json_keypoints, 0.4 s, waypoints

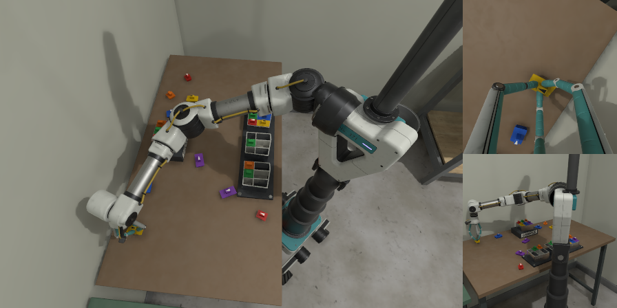R 678 -400 900, 0 0 -100, 59 -81 0, 11, tips 0 -11 198, 10 5 199, -12 6 199. Base. Camera 574 51 1946, -34 -37 -86, -73 68 0
{"arm": {"points": [677.7, -400.3, 1019.7, 668.5, -388.2, 899.7, 686.6, -412.8, 899.7], "thumb": [0.0, -10.7, 197.9], "index": [9.8, 5.2, 199.0], "middle": [-11.6, 6.3, 199.0]}, "base": [0.0, 0.0, 0.000]}

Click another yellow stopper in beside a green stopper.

{"arm": {"points": [640.9, -363.2, 1101.3, 632.5, -357.6, 981.3, 649.3, -368.5, 981.3], "thumb": [0.0, 2.8, 192.9], "index": [-10.2, -5.8, 189.6], "middle": [9.2, -4.7, 190.1]}, "base": [0.3, 0.3, 0.001]}
